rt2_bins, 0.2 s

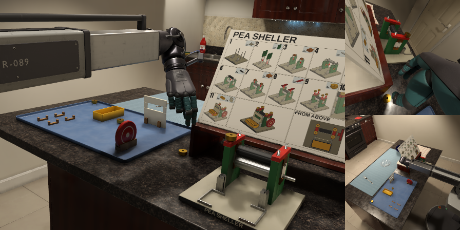R 714 33 120, 14 -8 -99, -53 -85 -1, 40, tips 15 20 122, 23 75 123, 6 75 123, -9 31 78, -19 32 70. Base. Camera 89 -548 381, 67 69 -29, 73 -68 7

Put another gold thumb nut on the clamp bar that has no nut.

0 128 134 104 127 128 124 146 128 128 128 128 128 128 128 128 128 128 128 128 128 128 128 128 128 128
